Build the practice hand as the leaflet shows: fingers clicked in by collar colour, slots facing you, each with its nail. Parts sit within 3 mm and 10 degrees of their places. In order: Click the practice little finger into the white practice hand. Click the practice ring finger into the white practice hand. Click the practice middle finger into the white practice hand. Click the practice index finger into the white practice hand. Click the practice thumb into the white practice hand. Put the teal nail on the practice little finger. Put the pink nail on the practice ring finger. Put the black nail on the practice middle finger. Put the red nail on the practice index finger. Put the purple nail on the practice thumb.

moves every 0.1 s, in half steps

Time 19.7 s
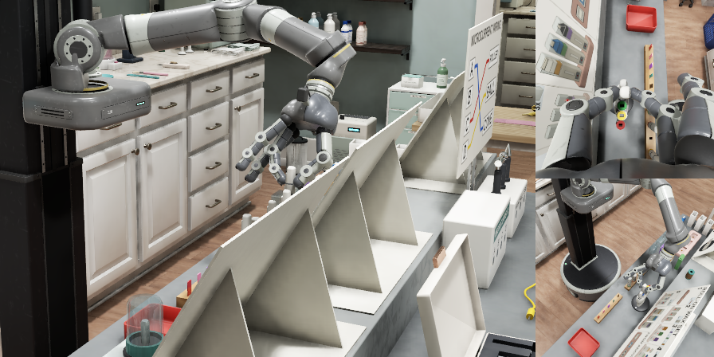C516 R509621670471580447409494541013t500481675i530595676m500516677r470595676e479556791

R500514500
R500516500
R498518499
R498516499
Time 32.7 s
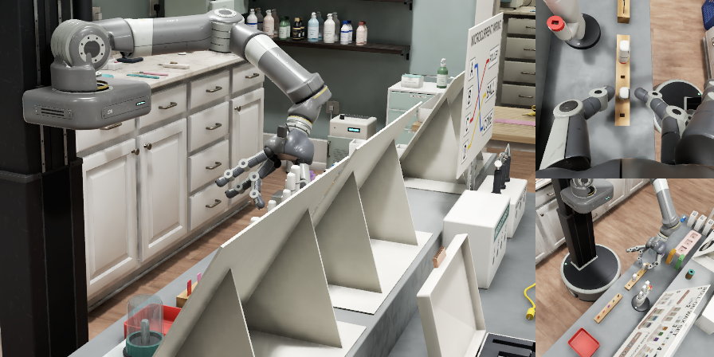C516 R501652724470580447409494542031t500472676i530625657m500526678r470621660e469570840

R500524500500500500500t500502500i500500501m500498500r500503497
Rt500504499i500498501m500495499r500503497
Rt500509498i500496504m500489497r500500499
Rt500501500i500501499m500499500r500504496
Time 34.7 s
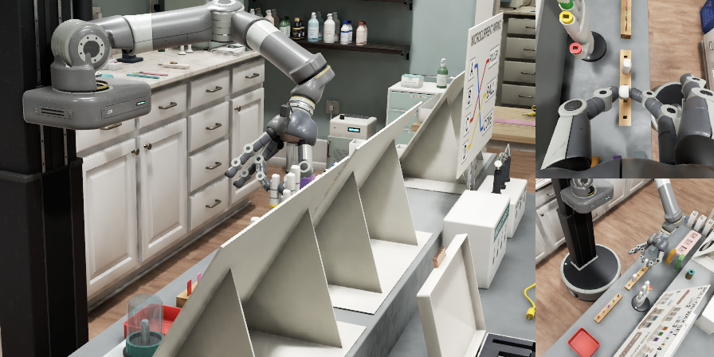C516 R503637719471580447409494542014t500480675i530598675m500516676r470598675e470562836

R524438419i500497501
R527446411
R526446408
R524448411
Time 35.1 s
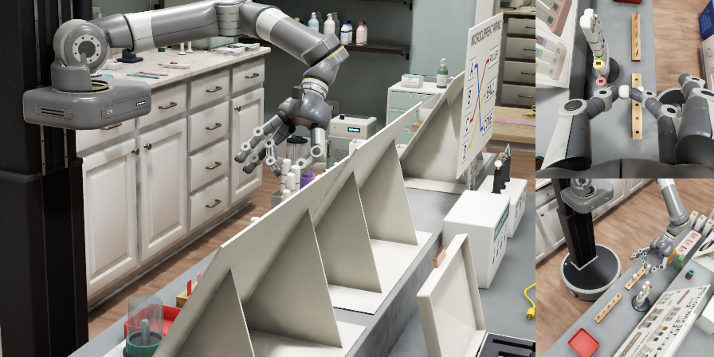C516 R509624700470580448410494542014t500480675i530596676m500516676r470598675e476556818

R525452414
R523466420
R519486432
R511510460
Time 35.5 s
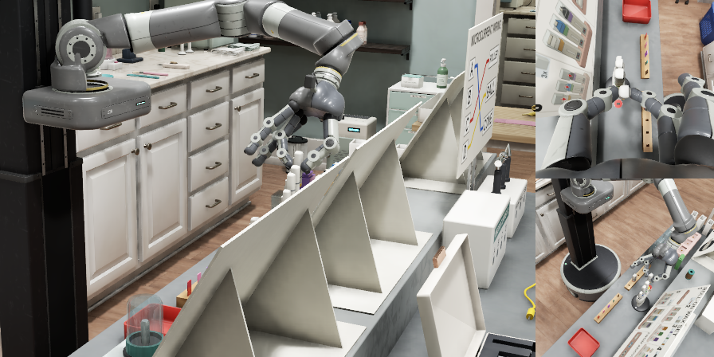C516 R513616684470580448410494543014t500480675i530595676m500516676r470598675e479555799

R504524486
R502518501
hold
hold
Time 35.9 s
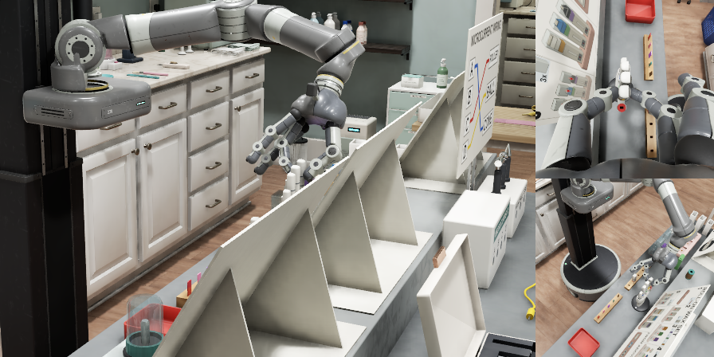C516 R514620680470580447410494542014t500480675i530595676m500516676r470598675e479557798

R500500500500498500500
hold
R499502502
R497506501500502500500
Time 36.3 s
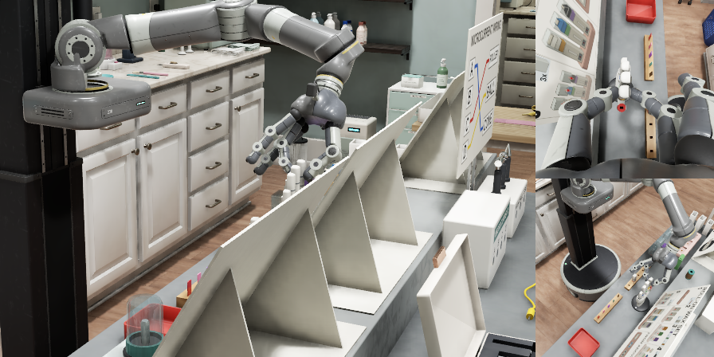C516 R514620680471580447409494541014t500480675i530595676m500516676r470598675e479557798

R500510500500506500500
R500512500
R498512499
R500512500
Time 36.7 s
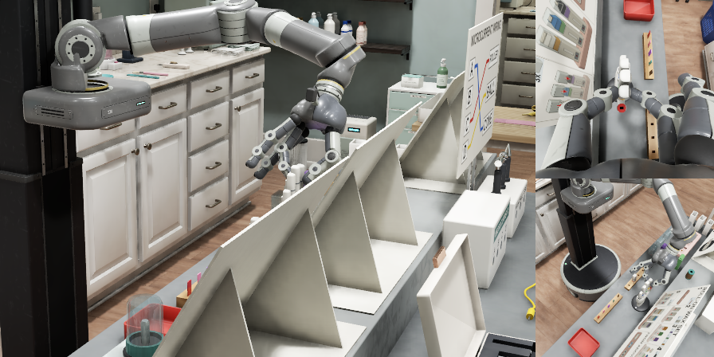C516 R514623680469580448410494544014t500480675i530595676m500516676r470598675e479559798

R500516500
R500518500
R500518500
R500512500
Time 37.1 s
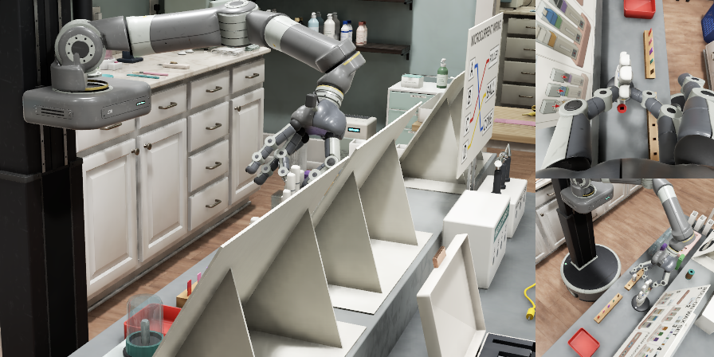C516 R514625680469580448410494544013t500480675i530595676m500517676r470598675e480560798

R500510500
R500502500
R500494500
R500492500
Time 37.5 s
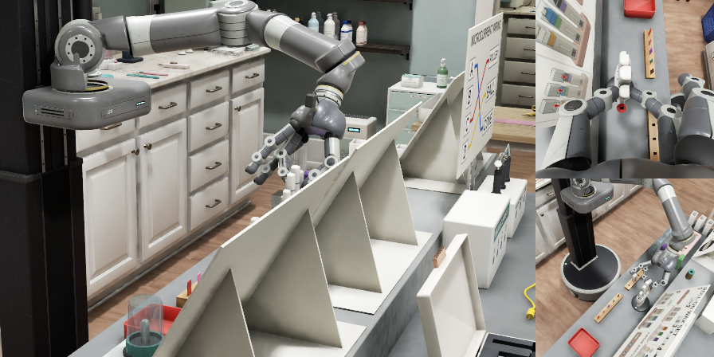C516 R514625680469580448410494544014t500480675i530595676m500517676r470598675e480560798

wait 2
R500498500t500509497m500486495
R500500500t500501500m500498500
Rt500498500m500501500
Rt500497500m500502500
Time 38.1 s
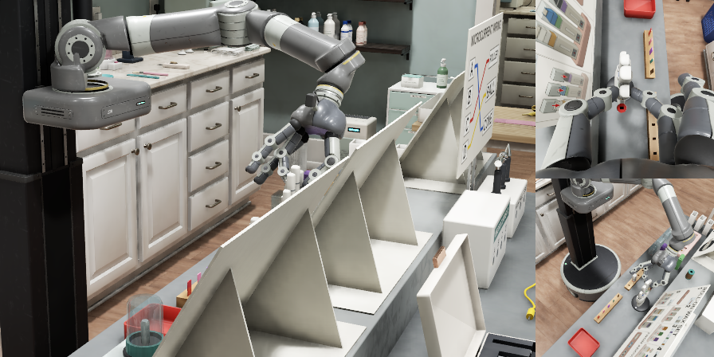C516 R514625681469580448410494544017t500479675i530595676m500518677r470598675e480560798

Rt500496499m500503499
R500502500t500493500i500507497m500507500r500506497
Rt500492500i500516491m500510500r500515491
Rt500493501i500519489m500509501r500520487
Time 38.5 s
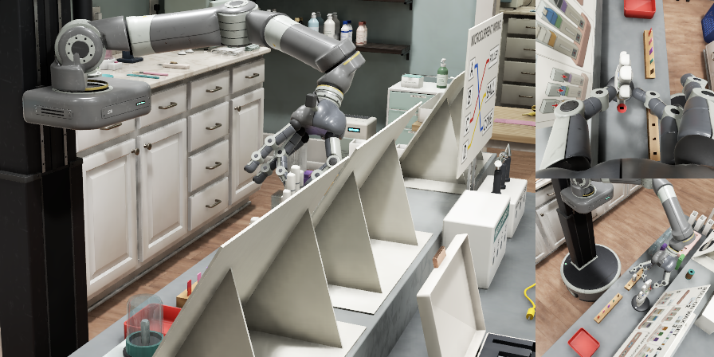C516 R514625680469580448410494544029t500473675i530602673m500525677r470604672e480560798

R500498500t500495501i500516489r500518487
R500484500i500514489r500512490
R498466499i500510492r500507494
R495446504r500504496
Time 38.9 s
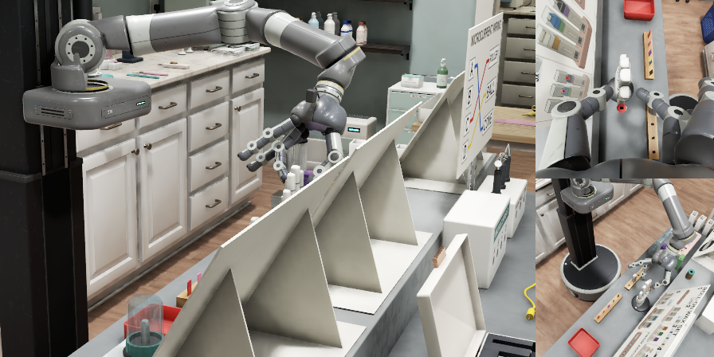C516 R514622680469580448410494544039t500468676i530621660m500530678r470622659e479558798

R487432513i500504497r500503498
R466440536e486466553
R446460558e481468580
R437492569499498502500
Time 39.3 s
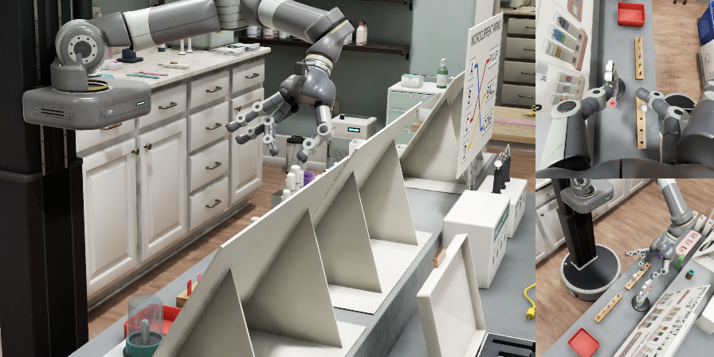C516 R509610686470580448410495543039t500468676i530625657m500530678r470625657e476550808

R435528568499498502500
R444562557
R458584545
R473596528
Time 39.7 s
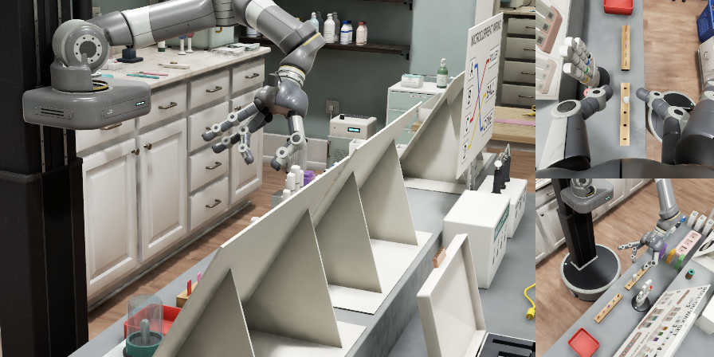C516 R495621701471579447409495542039t500468676i530625657m500530678r470625657e472552825

R482600517
R490590508
R497576505
R499556502
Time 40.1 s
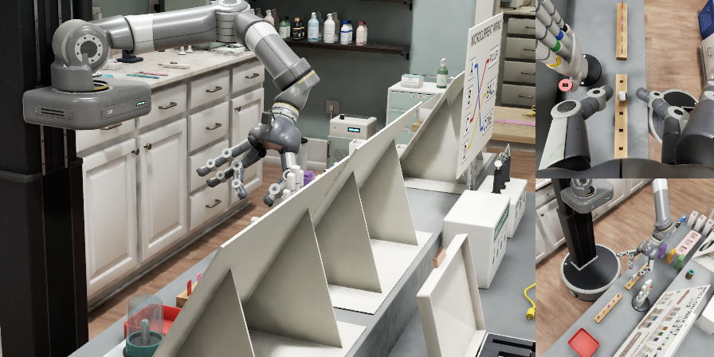C516 R492641703470579447410494543039t500468676i530625657m500530678r470625657e474563827

R499538502
R500518500
hold
hold
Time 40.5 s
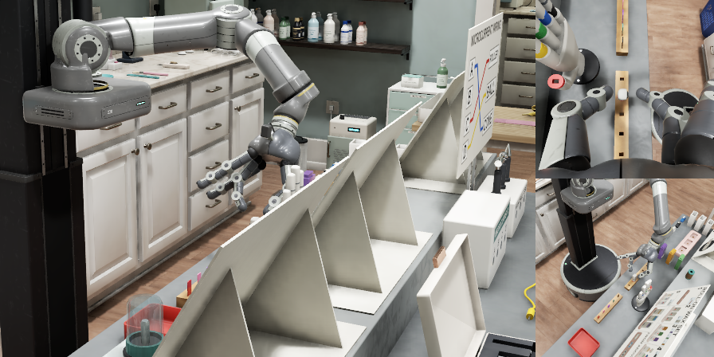C516 R492647703470579447410494543039t500468676i530625657m500530678r470625657e474566827

R500514500
R500530500t500504499i500498502m500495499r500499501
R500540500t500503500i500499500m500498500r500500499
R498540499t500504500m500496500
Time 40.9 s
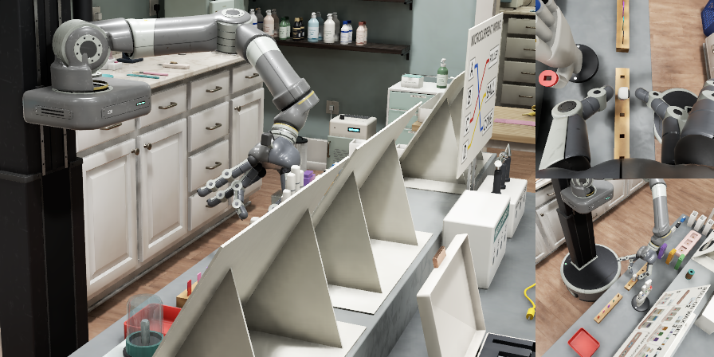C516 R492652703470579447410494543035t500470675i530624657m500528677r470624658e475569826

R498536499t500505499i500499500m500494499r500500499
R500528500t500511497i500499501m500484495r500499501
R502516501t500502500i500505496m500498500r500504496
Rt500498501i500503497m500504502r500503497
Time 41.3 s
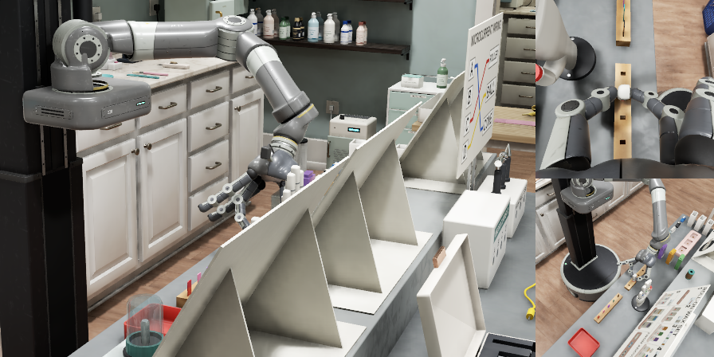C516 R492658703470579447410494543020t500476674i530619662m500519675r470619662e475573826

Rt500496502i500505496m500507503r500505496
Rt500502501i500504496m500499502r500506495
Rt500504500m500496500
Rt500505500m500495500
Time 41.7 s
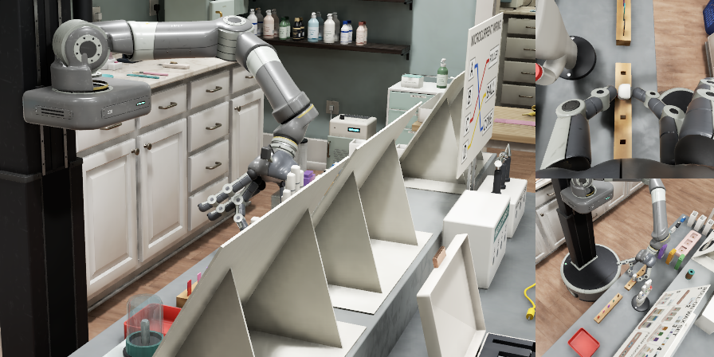C516 R492658703470579447410494543024t500475676i530621660m500523678r470623658e475573826

Rt500505500m500494500
Rt500501500m500498500
Rt500506498i500502498m500489496r500498501
Rt500513495i500499501m500479491r500494505
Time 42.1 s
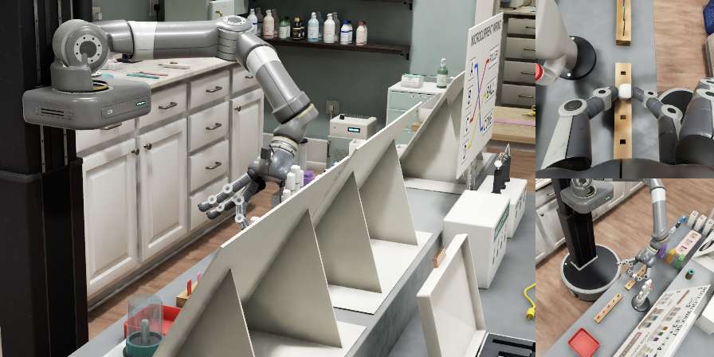C516 R492658703470579447410494543020t500477676i530620661m500521679r470625657e475573826

Rt500515493i500495504m500477489r500493506
Rt500514494i500493505m500479491r500492506
Rt500515494i500492506m500478491r500492506
Rt500516494i500492505m500477490r500492506
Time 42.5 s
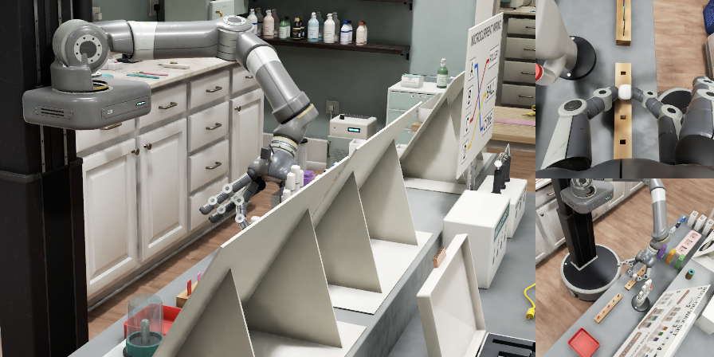C516 R492658703470579447410494543017t500479675i530614666m500519678r470616664e475573826

R500496500i500492505m500476490r500492505
R500484500r500492505
R500468500i500493504r500492505
R500452500i500494503r500492505
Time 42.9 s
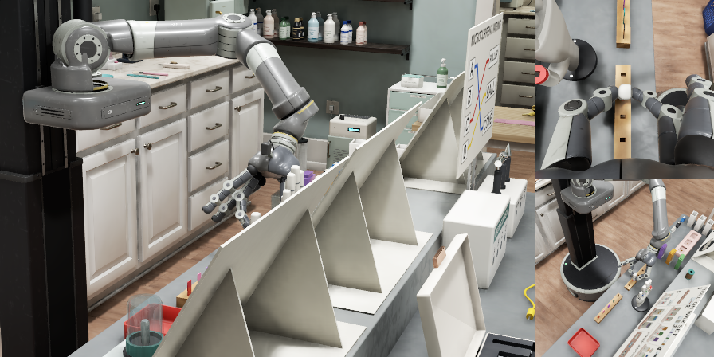C516 R492655703470579447410495543017t500479675i530605672m500519678r470606671e475571826

R498440499i500495503r500492504
R502422497i500496502r500495502
R506406494
R513400490r500496501
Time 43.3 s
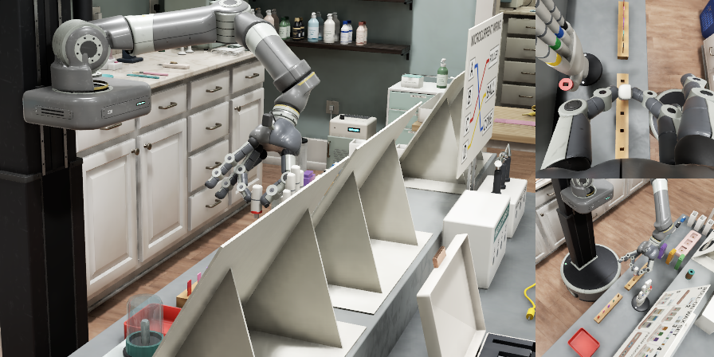C516 R493638703470579447410495542017t500479675i530599675m500519678r470598675e473560827

R523400486i500498501
R535406477
R549416467
R567442456
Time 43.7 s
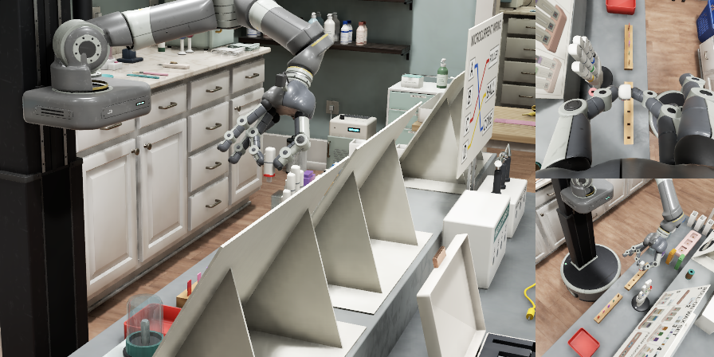C516 R499619699470579447410495542017t500479675i530597676m500519678r470594676e474551820

R578474449
R568524455
R550566468
R529580483
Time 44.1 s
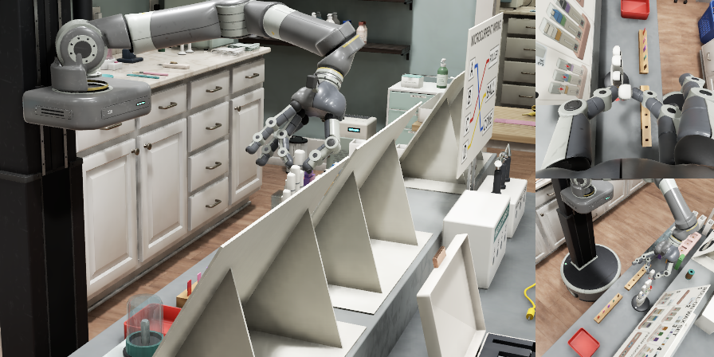C516 R515620689469579447410493543017t500479675i530597676m500519678r470594676e478558804

R513576494
R503560499
R500540500
R499520502
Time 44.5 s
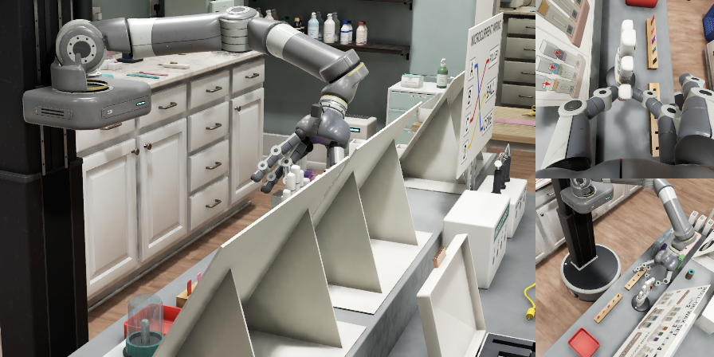C516 R517633688470579447410494543017t500479675i530597676m500519678r470594676e480565803

R499506502
hold
hold
R499506497
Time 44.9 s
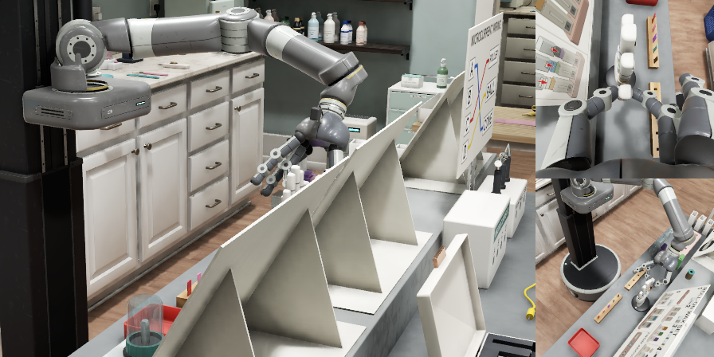C516 R517634688470579447410494543017t500479675i530597676m500519678r470594676e480565803

R499512497
R500514500500498500500
R500512500
R500514500
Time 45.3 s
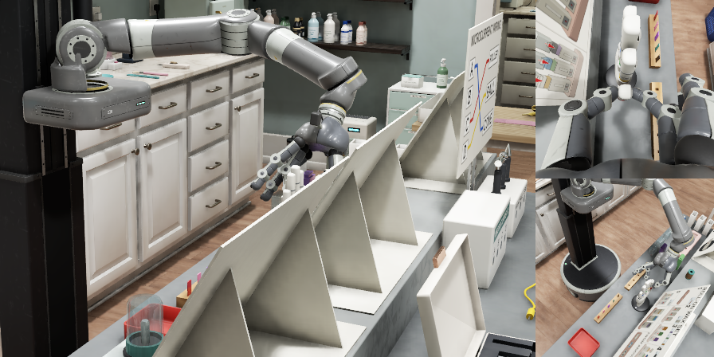C516 R517636688470579447409494542017t500479675i530597676m500519678r470594676e480566803

R500516500
R500518500
R500516500
hold
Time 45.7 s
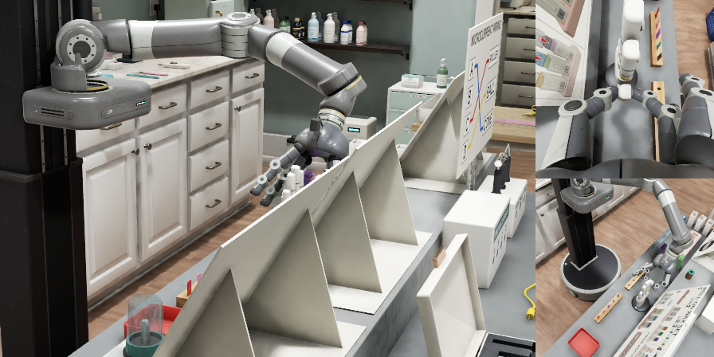C516 R517639688470579446409494542017t500479675i530597676m500519677r470594676e480568803

hold
R500500500
R500492500
R498492499
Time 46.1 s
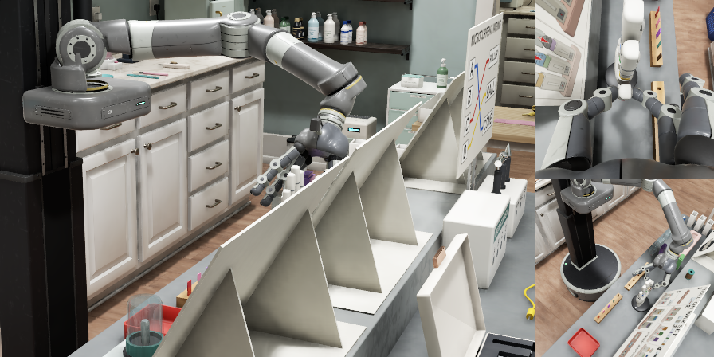C516 R517639688470579447409494542017t500479675i530597676m500519678r470594676e480568803

R498492499
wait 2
R500496500t500508498m500488496
R500500500t500499500m500499500
Rt500498500m500501500
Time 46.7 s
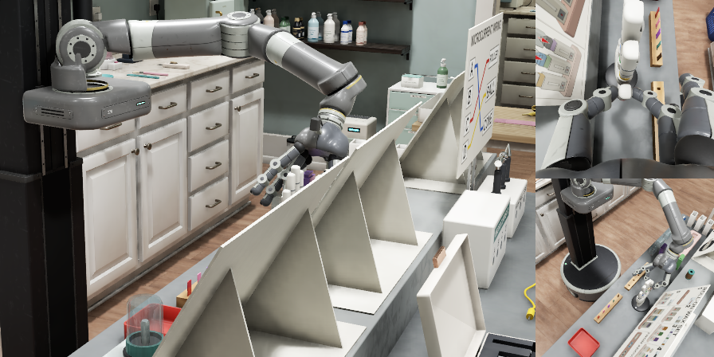C516 R517639688470579447409494542019t500478676i530597676m500520678r470594676e480568803

Rt500497500m500502500
Rt500497499m500503499
Rt500492500i500508496m500508500r500509496
Rt500492500i500516490m500509500r500519490
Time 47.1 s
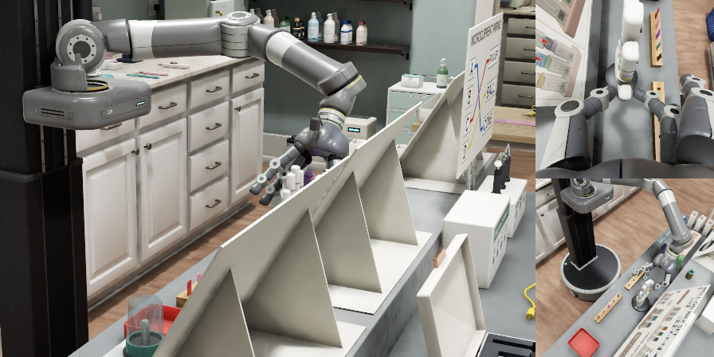C516 R517639687470579447409494542030t500472675i530601674m500525678r470599674e480568803

R500494500i500516490r500518490
R500478500i500515490r500516490
R500462500i500513490r500513491
R497448501i500510492r500510492
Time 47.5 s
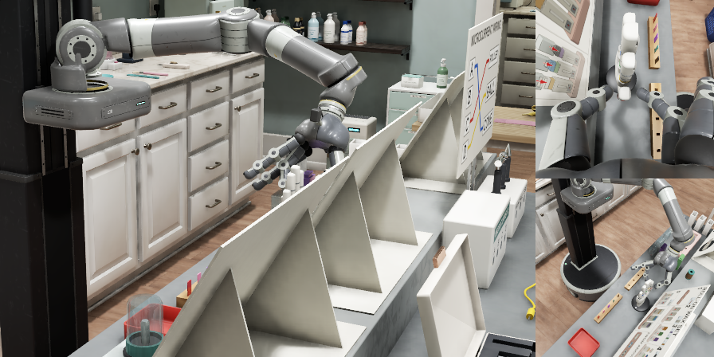C516 R517633687471579447409494542040t500468676i530620661m500530678r470620661e480565803

R495434497r500506495
R490418494r500503497
R480412487t500507500i500501499m500492500r500502498
R464412478t500501500m500497499
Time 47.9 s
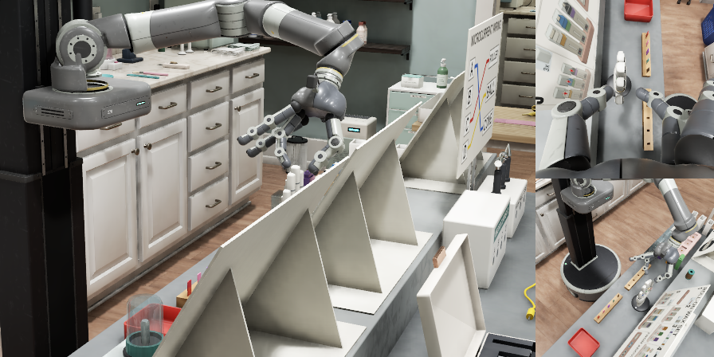C516 R513615685471579447409495542034t500470676i530624658m500527678r470624657e478555804

R448426466502502501500t500507498i500498502m500488496r500497503
R431446455503504502500t500505500i500501499m500495500r500501500
R420470446504504505500t500504500m500498501
R417492444t500503501m500500502
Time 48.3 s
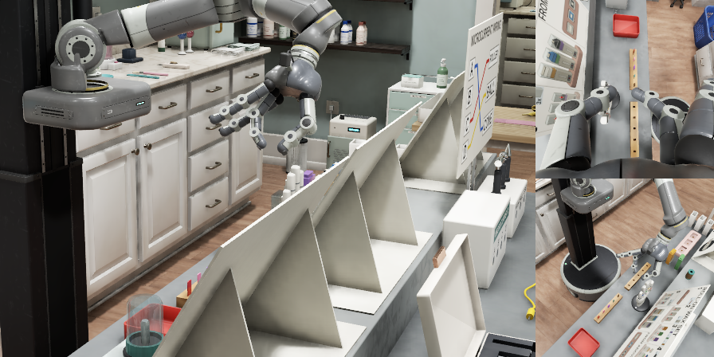C516 R498604675468580449410492543024t500475675i530623659m500522678r470624658e476545799

R418514447502502504500t500503501m500498501
R422536452502504504500t500504499i500501499m500492498r500500499
R433556456t500502500i500502498m500498500r500501499
R447576465501502503500t500504499i500502498m500494498r500501499e510534476
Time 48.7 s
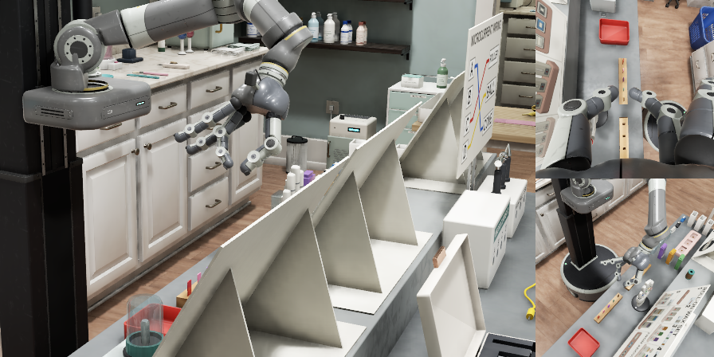C516 R483612665466580451411490545017t500478675i530622660m500517677r470621660e476545793

R457588474t500501501i500503497m500502501r500504497e513544480
R471596482i500504496r500504496e512546484
R480598487r500503497e511548486
R488598493i500505496e510552487
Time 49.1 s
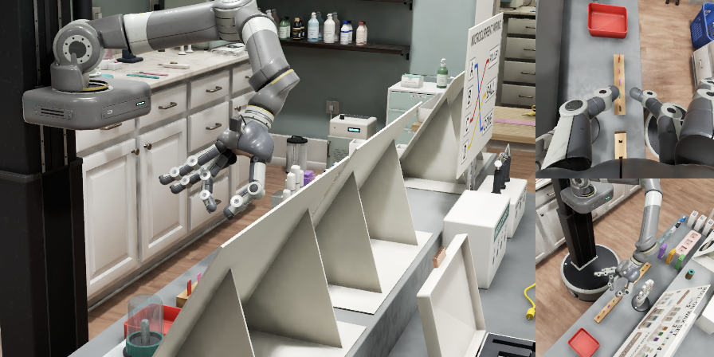C516 R475636660465580452412488545017t500479676i530621660m500519678r470625657e479555788

R492594498e508548491
R496580500i500503497e506544494
R498564499e504538498
R500546500e502524497
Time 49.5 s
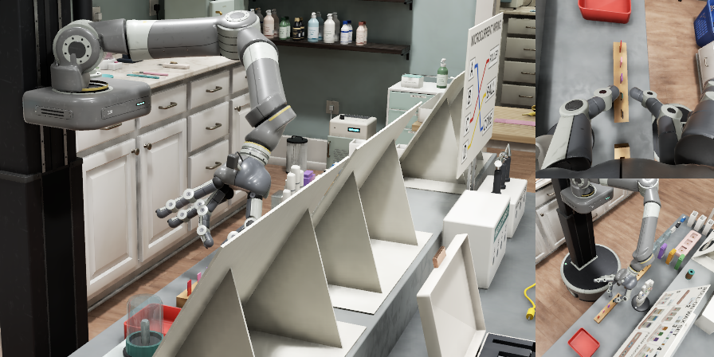C516 R474652660465580451412488545017t500479676i530625657m500519678r470625657e480566786

R502528501e501514498
R500510500e500504500
hold
hold
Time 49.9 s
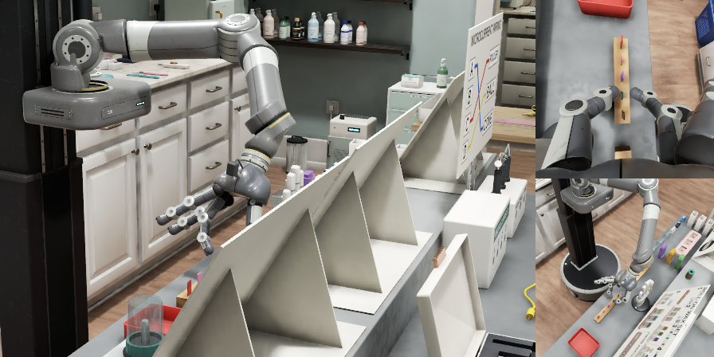C516 R474655660465580451411489545017t500479676i530625657m500519678r470625657e480568786

hold
R500510500t500502500m500499500
R499522502t500506498i500497502m500493498r500497502
R497524501t500504500i500500501m500497500r500500501
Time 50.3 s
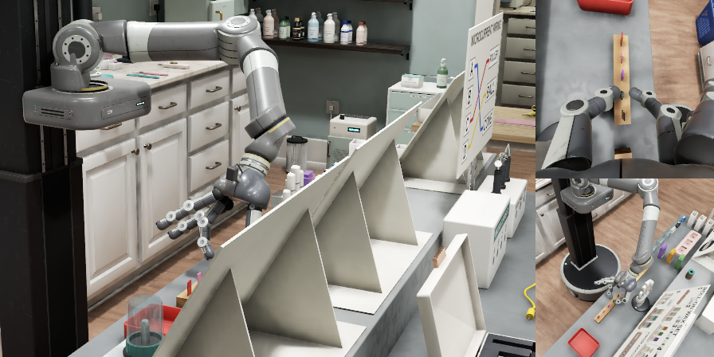C516 R474658660465580452412488545011t500481676i530623658m500516677r470623658e480569785

R500520500t500505498i500499501m500494498r500499501
Rt500509497i500496504m500488495r500496504
R500502500t500501500i500501500m500499500r500501500
R500500500t500503499i500497503m500496499r500497503
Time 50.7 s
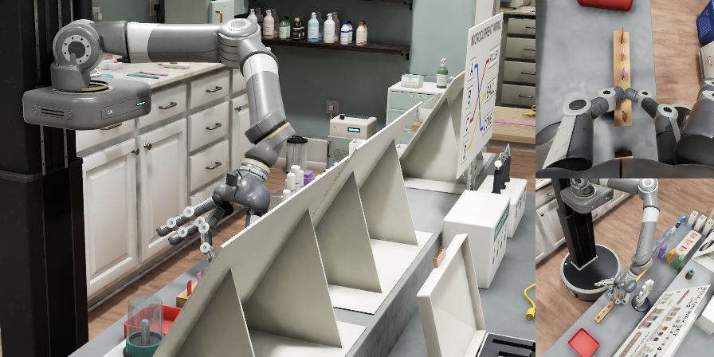C516 R474660660465580451411489545001t500486674i530622659m500510676r470622659e480571785

Rt500508497i500495504m500488495r500495504
Rt500516493i500492506m500477489r500492506
Ri500492506r500492506
Rt500515493i500492506r500492506
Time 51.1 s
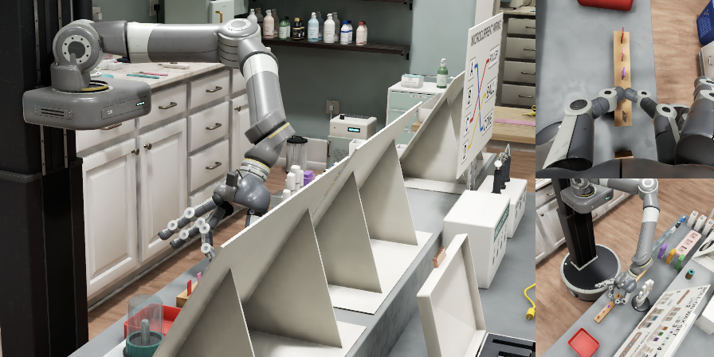C516 R474660660465580451411489545000t500488674i530614665m500508675r470614665e480571785

Ri500492505m500479490r500492505
Ri500492505r500492505
Ri500492505r500492505
Ri500492505m500479489r500492505
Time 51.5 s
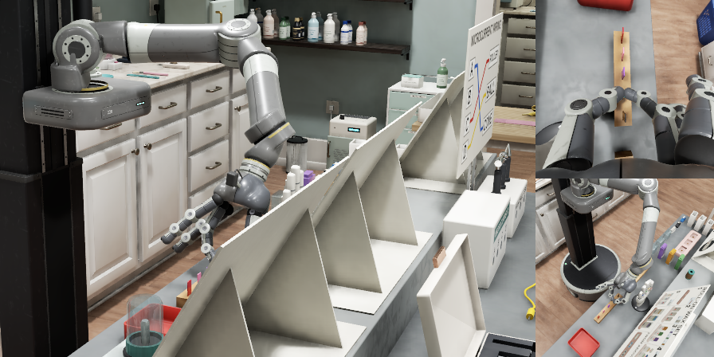C516 R474660660465580451411489545000t500488674i530605672m500507675r470605672e480571785

R500496500
R500484500
R500470500
R500452500
